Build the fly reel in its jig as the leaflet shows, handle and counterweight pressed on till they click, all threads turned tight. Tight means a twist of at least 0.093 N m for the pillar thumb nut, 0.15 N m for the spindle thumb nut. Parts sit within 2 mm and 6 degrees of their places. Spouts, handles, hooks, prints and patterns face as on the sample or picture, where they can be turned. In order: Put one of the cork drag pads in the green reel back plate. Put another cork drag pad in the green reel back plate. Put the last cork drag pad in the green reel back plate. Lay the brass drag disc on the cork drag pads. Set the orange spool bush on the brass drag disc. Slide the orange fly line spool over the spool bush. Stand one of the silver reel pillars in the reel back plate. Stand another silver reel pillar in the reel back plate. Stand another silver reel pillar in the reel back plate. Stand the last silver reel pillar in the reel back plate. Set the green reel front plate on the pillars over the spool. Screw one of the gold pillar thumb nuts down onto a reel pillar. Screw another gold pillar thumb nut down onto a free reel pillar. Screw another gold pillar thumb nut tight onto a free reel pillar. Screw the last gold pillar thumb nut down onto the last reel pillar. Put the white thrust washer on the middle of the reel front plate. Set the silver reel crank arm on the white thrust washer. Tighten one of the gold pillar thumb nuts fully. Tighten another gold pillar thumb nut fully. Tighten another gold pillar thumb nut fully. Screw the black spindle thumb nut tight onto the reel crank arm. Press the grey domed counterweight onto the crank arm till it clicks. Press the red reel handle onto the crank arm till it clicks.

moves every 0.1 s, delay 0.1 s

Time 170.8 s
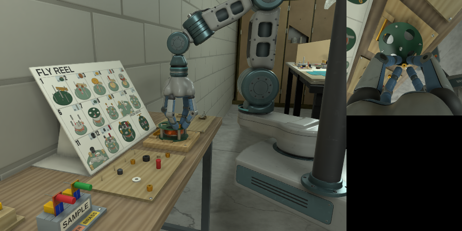C515 R505562462500600500586500449024t500478658i521500657m500522658r479500658e568463454

hold
Rt500506500i496500501m500494500r506500500
Rt500506500i495500501m500494500r506500500
Rt500506500i495500500m500494500r506500500
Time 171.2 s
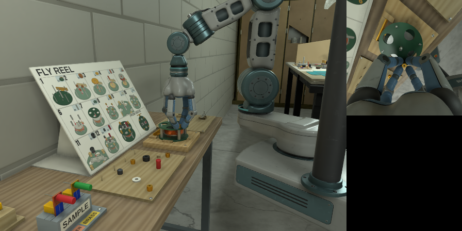C515 R505562462500600500586500449013t500485658i517500658m500517658r484500658e568463454

Rt500501500i494500500m500499500r503500500
R501500500t500503498i497500498m500496498r503500498
Rt500506496i492500495m500490495r509500495
Rt500511494i487500492m500485492r515500492
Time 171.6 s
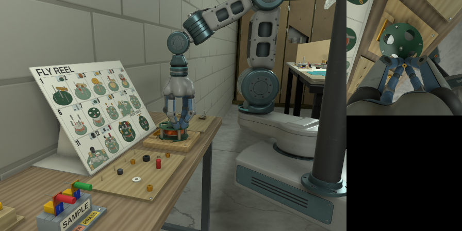C515 R505562462500600500586500449010t500486658i515500658m500516658r485500658e568463454

Rt500512494i484500491m500483490r517500490
R500500500500502500500m500483491r516500491
R500500500500512500500
R500499500500525500500
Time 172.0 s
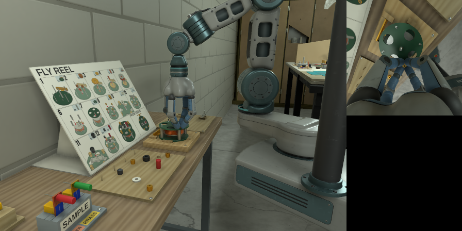C515 R505562462500600500584500446007t500488657i514500657m500514658r487500657e568463454

R500499500500539500500
R500500500500549500500
R500500500500554500500
R500499500501555500500e499501487
